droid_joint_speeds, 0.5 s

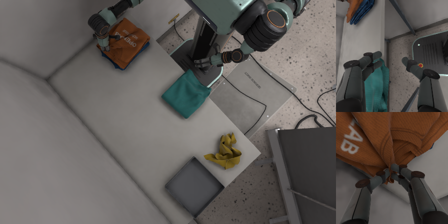R joints -3 12 101 9 -92 -48, 425 -307 84, 10 -4 -99, 64 77 3, 0, tips 0 -11 146, 12 5 147, -12 4 147. L joints -65 -3 107 77 -35 -83, 98 93 45, 49 -55 -68, -79 6 -62, 43, tips 0 31 146, 12 -30 147, -12 -30 146. Torso joints 870. Base. Camera 513 274 1322, -7 -7 -99, -74 68 0

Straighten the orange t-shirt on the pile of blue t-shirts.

[0.05, -0.03, -0.05, -0.08, -0.01, -0.02, 1.00, 0.000, 0.000, 0.000, 0.000, 0.000, 0.000, 0.000, 0.000, 0.000, 0.00, 0.00, 0.00, 0.00, 0.00, 0.00, 0.65, 0.000, 0.000, 0.000, 0.000, 0.000, 0.000, 0.000, 0.000, 0.000, 0.000, 0.000, 0.000, 0.000]
